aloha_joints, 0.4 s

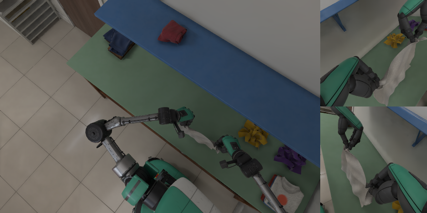R joints 145 43 -105 115 115 -53 35, 441 6 279, -16 18 -97, 77 64 -1, 0, tips 15 42 122, 22 49 125, 5 42 123, -13 47 122, -27 49 109. L joints 145 79 -104 126 107 -69 33, 440 189 268, -9 -23 -97, -93 37 0, 0, tips 17 -40 123, 22 -49 125, 4 -47 125, -13 -47 121, -28 -49 109. Torso joints 164. Base. Camera 218 193 1219, 21 17 -96, 60 -80 0
[2.536, 1.378, -1.813, 2.191, 1.860, -1.200, 0.571, 0.00, 0.017, -0.040, 0.123, 0.022, -0.049, 0.125, 0.004, -0.047, 0.125, -0.013, -0.047, 0.121, -0.028, -0.049, 0.109, 2.527, 0.757, -1.829, 2.003, 2.005, -0.931, 0.616, 0.00, 0.015, 0.042, 0.122, 0.022, 0.049, 0.125, 0.005, 0.042, 0.123, -0.013, 0.047, 0.122, -0.027, 0.049, 0.109, 0.164, 0.000, 0.000, 0.000]

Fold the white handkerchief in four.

[2.455, 1.410, -1.875, 2.237, 1.734, -1.102, 0.597, 0.00, 0.020, -0.075, 0.103, 0.018, -0.025, 0.112, 0.005, -0.035, 0.118, -0.013, -0.047, 0.121, -0.028, -0.049, 0.109, 2.507, 0.755, -1.899, 2.040, 1.886, -0.865, 0.732, 0.00, 0.020, 0.073, 0.104, 0.018, 0.025, 0.113, 0.005, 0.036, 0.119, -0.013, 0.047, 0.122, -0.027, 0.050, 0.109, 0.164, 0.000, 0.000, 0.000]
